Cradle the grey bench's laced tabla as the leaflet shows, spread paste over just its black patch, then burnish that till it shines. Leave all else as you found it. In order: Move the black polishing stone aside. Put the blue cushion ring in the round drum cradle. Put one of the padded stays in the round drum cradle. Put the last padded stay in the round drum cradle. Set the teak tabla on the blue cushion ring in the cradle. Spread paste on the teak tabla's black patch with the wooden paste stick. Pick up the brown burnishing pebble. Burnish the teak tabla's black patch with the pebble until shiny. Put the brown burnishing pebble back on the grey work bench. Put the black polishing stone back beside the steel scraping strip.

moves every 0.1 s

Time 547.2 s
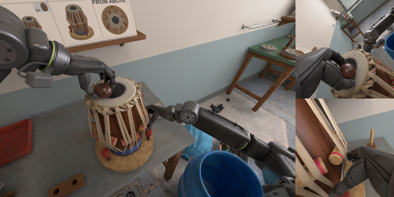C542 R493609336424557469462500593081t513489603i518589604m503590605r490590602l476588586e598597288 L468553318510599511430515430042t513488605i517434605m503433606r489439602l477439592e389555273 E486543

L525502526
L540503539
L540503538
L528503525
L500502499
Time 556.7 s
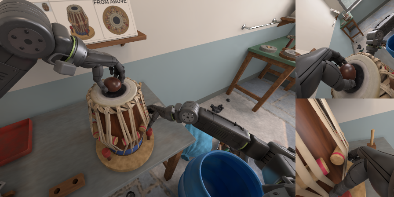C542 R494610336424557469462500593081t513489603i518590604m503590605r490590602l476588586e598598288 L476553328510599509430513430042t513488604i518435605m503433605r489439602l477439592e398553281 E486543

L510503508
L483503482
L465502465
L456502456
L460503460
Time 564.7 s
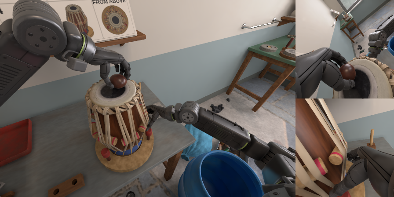C542 R493610336424557469462500593081t513489603i518589604m503590605r490590602l476588586e598597287 L477553330510599510430514430042t512488604i518435605m504433605r490438602l477439592e398554281 E486543

L453502454
L478502479t504467490i498518496m500513497
L510503510
L536503535
L546503544
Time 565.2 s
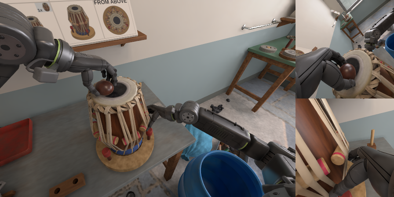C542 R494609336424557469462500593081t513489603i517590604m503590605r490590602l476588586e599598288 L469553322510599510430515430042t514488604i517435605m504433605r490438602l477439592e394555277 E486543

L537502534
L519503517
L491502491
L469502470
L455502456
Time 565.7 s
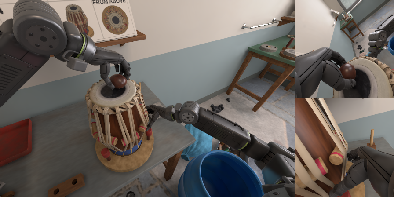C542 R493610336424557469462500593081t513489603i518589604m503590605r490590602l476588586e598597287 L475553328510599510430514430041t515487604i517434605m504433605r490439602l477439592e398554281 E486543

L454503455
L478503479t500468490i500519496
L509503509
L535502534
L545503544
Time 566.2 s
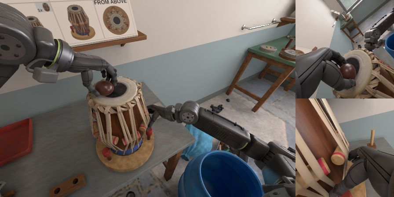C542 R494609336424557469462500593081t513489603i517590604m503590605r490590602l476588586e599598288 L470553324510599510430514430041t515488604i518435605m504433605r490439602l477439592e394555277 E486543

L537503535t499466490m500511498
hold
L494503493
L471503472
L456503457
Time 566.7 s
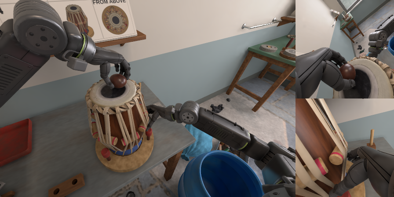C542 R493610336424557469462500593081t513489603i518589604m503590605r490590602l476588586e598597287 L475553329510599510430514430041t513488604i518434605m503432606r490438602l477439592e398554281 E486543

L454502454
L478503478
L508503508t501468490m501513497r500504499
L534503534
L545503544
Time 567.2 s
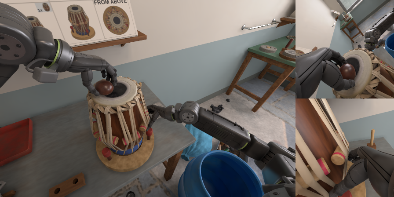C542 R494609336424557469462500593081t513489603i517590604m503590605r490590602l476588586e599598288 L470553324510599510430514430041t512488604i518435605m504433605r490438602l477439592e394555277 E486543

L538503535
L521503519
L494503493
L471502472t503466490
L455503456
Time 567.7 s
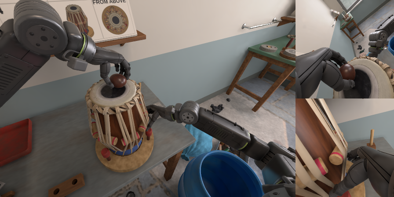C542 R493610336424557469462500593081t513489603i518589604m503590605r490590602l476588586e598597287 L475553329510599510430514430041t512488604i518435605m504432605r490438601l477439592e398554281 E486543

L453503454
L477503478
L508502508
L534503533
L545503543
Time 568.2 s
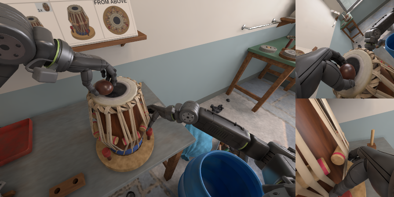C542 R494609336424557469462500593081t513489603i517590604m503590605r490590602l476588586e599598288 L470553324510599510430514430041t512488604i518435605m504433605r490438601l477439592e394555277 E486543

L538503535
L522503520
L495503494
L472502472
L456502457
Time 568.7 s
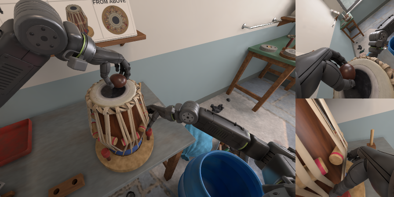C542 R493610336424557469462500593081t513489603i518589604m503590605r490590602l476588586e598597287 L475553329510599510430514430041t512487604i518434605m504432605r490438601l477439592e398554281 E486543

L453503455
L477502478t504467490m500513497r501504500
L507502507
L534502533
L545503543
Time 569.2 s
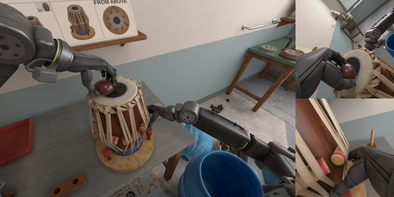C542 R494609336424557469462500593081t513489603i517590604m503590605r490590602l476588586e599598288 L470553324510599510430514430041t515488604i518435605m503433605r490439602l477439592e394555277 E486543

L538503535
hold
L495503494
L472502472t500466490m500511498r500503500
L456503457
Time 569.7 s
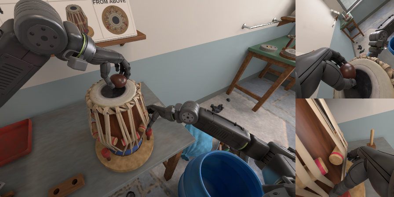C542 R493610336424557469462500593081t513489603i518589604m503590605r490590602l476588586e598597287 L475553329510599510430514431041t515487604i518434605m503432605r490438602l477439592e398554281 E486543

L453503454
L477503477t499468490i499520496m501514497r501505499
L507503507
L533503533
L544503543
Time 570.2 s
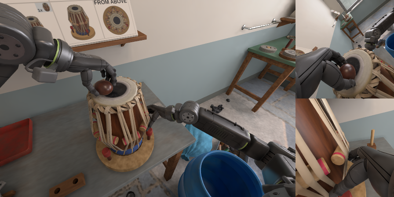C542 R494609336424557469462500593081t513489603i517590604m503590605r490590602l476588586e599598288 L470553324510599510430515431041t514488604i518435605m503433606r490439602l477439592e394555277 E486543

L538503536i499517496m501511497
hold
L495503494
L472503472
L456503457
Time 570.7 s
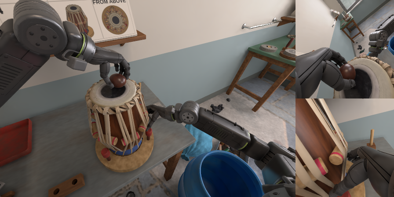C542 R493610336424557469462500593081t513489603i518589604m503590605r490590602l476588586e598597287 L475553329510599510430514430041t513488604i517434605m503433605r490438602l477439592e398554281 E486543

L454503455
L477502478
L508502507
L533503533
L544503543
